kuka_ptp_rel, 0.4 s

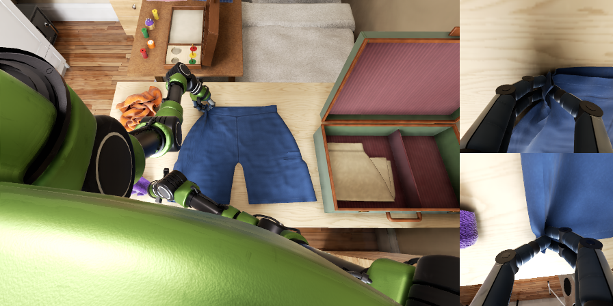R joints -80 17 63 24 -45 141, 140 315 29, 0 0 -100, 30 -95 0, 0, tips 0 12 138, 12 22 145, -12 22 145. L joints 23 26 48 40 -82 74, 577 360 26, 0 0 -100, 28 -96 0, 0, tips 0 21 143, 12 6 143, -12 6 143. Torso joints 759. Base. Head 22 69. Camera 85 24 938, 33 13 -93, 37 -93 0

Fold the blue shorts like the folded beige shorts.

R: PTP_REL {A1 -1.18, A2 2.65, A3 -1.97, A4 -1.10, A5 -0.17, A6 1.87}
L: PTP_REL {A1 2.22, A2 -0.16, A3 1.44, A4 -0.48, A5 -2.36, A6 -0.83}
